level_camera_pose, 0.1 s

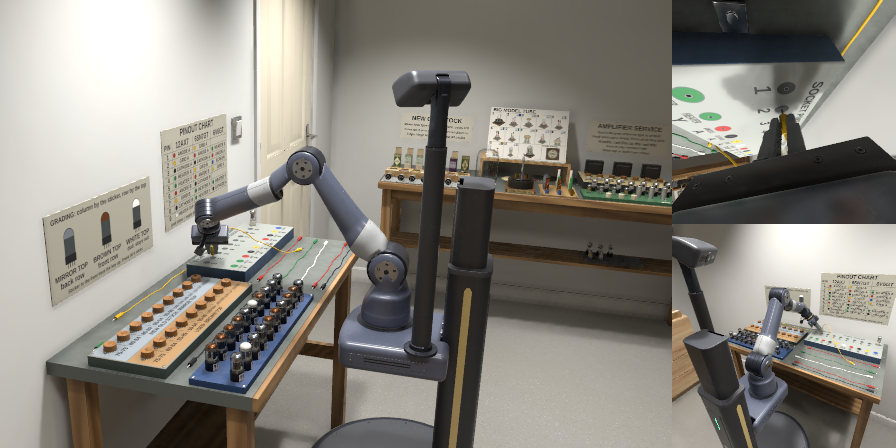R -377 692 1923, -7 75 66, -99 0 -11, 10. Base. Camera 767, 1 29 96, 100 -3 0
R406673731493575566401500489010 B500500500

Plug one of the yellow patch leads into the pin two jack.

R406674731493575566401500490000
